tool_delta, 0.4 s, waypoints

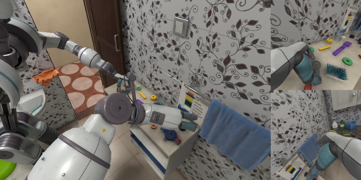R 126 427 362, 42 64 65, 84 0 -54, 119, tips 21 -14 152, 30 130 154, 6 130 154. L -102 844 957, 19 82 -54, -94 -1 -34, 28, tips 24 -25 134, 25 -91 135, 9 -55 93. Base. Camera 1616, -2 66 75, 100 3 0

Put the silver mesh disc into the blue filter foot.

R500500500t500500500i500500500m500500500 L500499510500500500492t500494500i500503500m500500500 B500500500
